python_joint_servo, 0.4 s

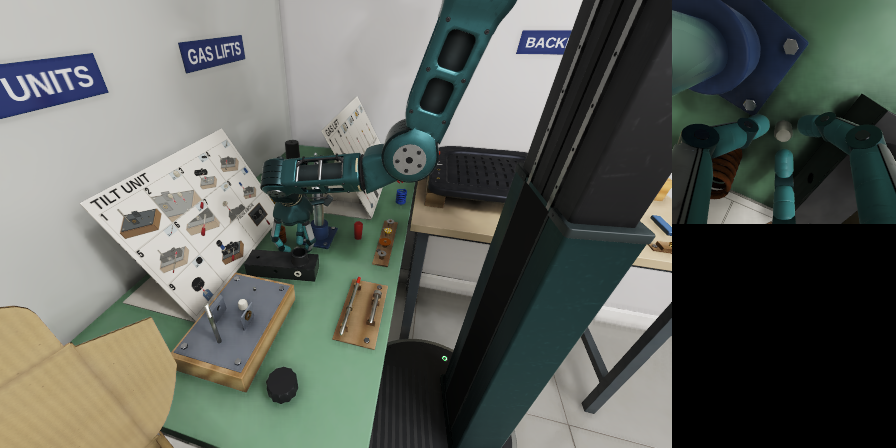R joints 4 7 73 -41 -80 -87, 408 -92 22, 0 0 -100, 0 100 0, 32, tips 0 -24 153, 20 12 152, -21 12 152. Torso joints 811. Base. Camera 197 517 529, 14 -81 -57, -99 -16 -1
arm.servo_j([0.066, 0.122, 1.281, -0.708, -1.400, -1.510])
arm.gripper.move(0.032)
arm.move_thumb(0.000, -0.024, 0.153)
arm.move_index(0.020, 0.012, 0.152)
arm.move_middle(-0.021, 0.012, 0.152)
torso.move(0.811)
base.move(0.000, 0.000, 0.000)

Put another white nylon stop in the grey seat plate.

arm.servo_j([0.064, 0.128, 1.247, -0.711, -1.380, -1.490])
arm.gripper.move(0.019)
arm.move_thumb(0.000, -0.016, 0.152)
arm.move_index(0.014, 0.009, 0.152)
arm.move_middle(-0.015, 0.009, 0.152)
